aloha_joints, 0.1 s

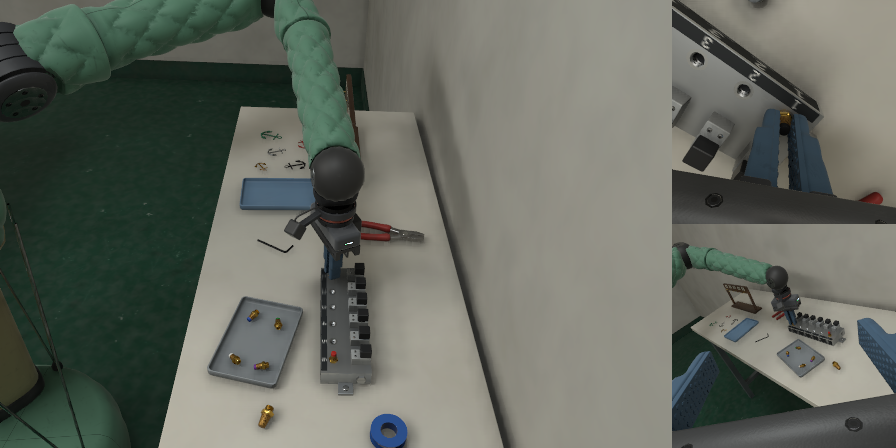R joints 47 23 -10 119 -74 82 -14, 648 -92 1227, -5 98 -19, 100 3 -9, 110. L joints -31 99 16 121 88 -72 103, 573 539 848, 1 0 -100, -93 36 -1, 9. Torso joints 596. Camera 1085 -32 1563, -52 58 -62, 72 69 5
[-0.534, 1.729, 0.274, 2.106, 1.543, -1.264, 1.805, 0.08, 0.823, 0.410, -0.169, 2.072, -1.291, 1.432, -0.250, 1.00, 0.596]

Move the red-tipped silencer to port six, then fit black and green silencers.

[-0.522, 1.731, 0.260, 2.106, 1.549, -1.259, 1.339, 0.00, 0.823, 0.410, -0.170, 2.072, -1.291, 1.431, -0.250, 1.00, 0.596]
